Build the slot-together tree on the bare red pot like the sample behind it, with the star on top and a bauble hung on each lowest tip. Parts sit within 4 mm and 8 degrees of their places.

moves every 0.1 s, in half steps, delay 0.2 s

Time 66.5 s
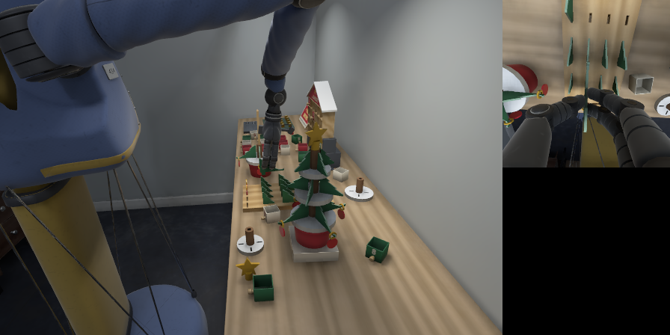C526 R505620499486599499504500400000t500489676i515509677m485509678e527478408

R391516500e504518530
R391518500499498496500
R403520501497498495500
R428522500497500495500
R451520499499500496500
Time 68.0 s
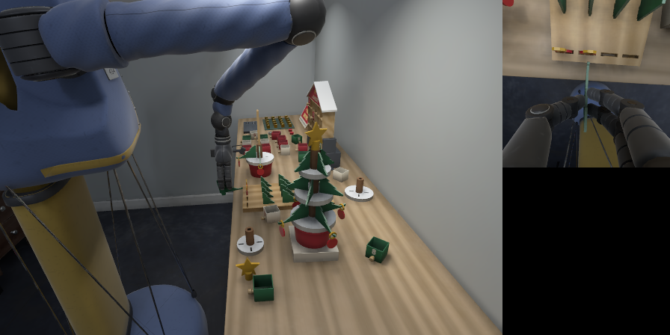C526 R466639497496600495504495400000t500489676i515509677m485509678e527496432

hold
R505498503
R512498503500500502500
R514498501
R514496501
R516496502
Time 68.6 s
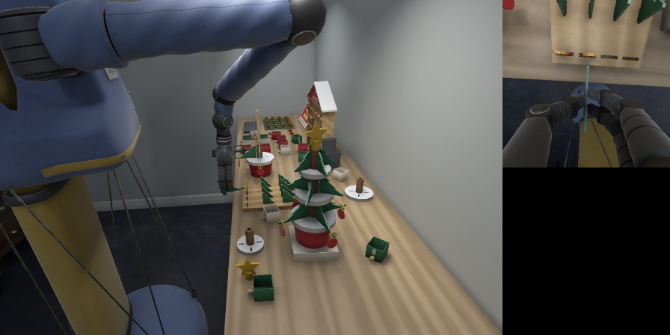C526 R468639497496600495504495400000t500489676i515509677m485509678e528495430

R516496502m500483492
R512496503
R508496502
R504496501
R502494500
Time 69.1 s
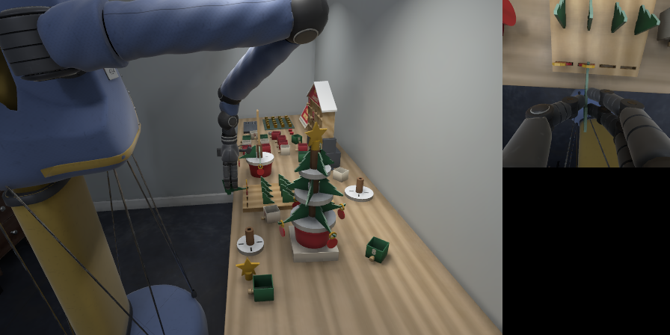C526 R472639498496600495504495400000t500489676i515509677m485509678e528494428

R500490502
R498488502
R498486502
R498480502
R498468502e496472499
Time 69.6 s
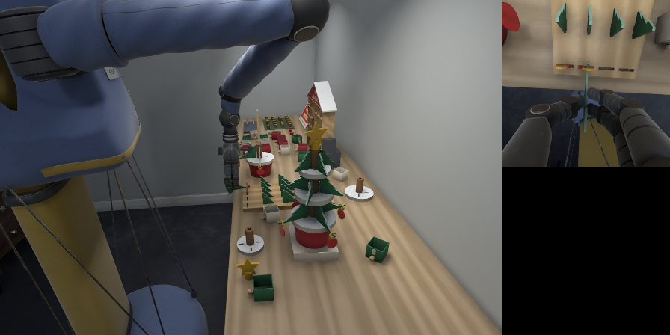C526 R473637498496600495504495400000t500489676i515509677m485509678e528492427

R498458502
R498452502
R500454502
R508456510
R520460519
